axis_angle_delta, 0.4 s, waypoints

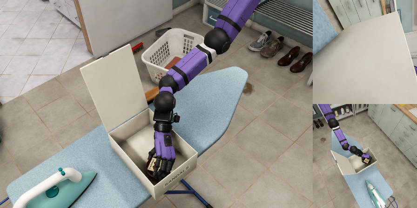R 689 121 900, 56 -11 -82, 20 98 0, 73, tips 14 3 122, 21 91 122, 4 91 123, -12 85 120, -28 86 105. Base. Camera 988 539 1805, -41 -53 -74, -76 65 -5

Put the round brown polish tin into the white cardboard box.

position: 0.0 0.1 0.2; rotation: 0.93 0.33 0.16 0.1; gripper: 8.3; thumb: 0.0 -0.5 0.0; index: 0.0 0.5 -0.1; middle: 0.0 0.6 0.0; ring: 0.0 0.6 0.0; little: -0.1 0.3 -0.1
